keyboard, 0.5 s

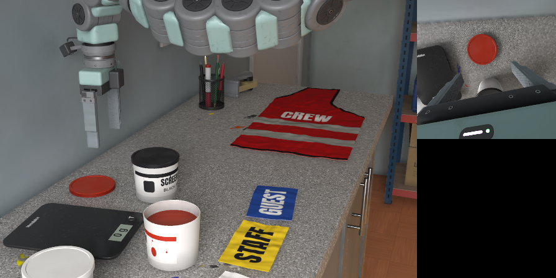R -222 409 1167, 0 100 0, 22 0 98, 110. Base. Camera 539, 0 34 94, 100 0 0

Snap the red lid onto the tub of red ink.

B 18 -125 11.6
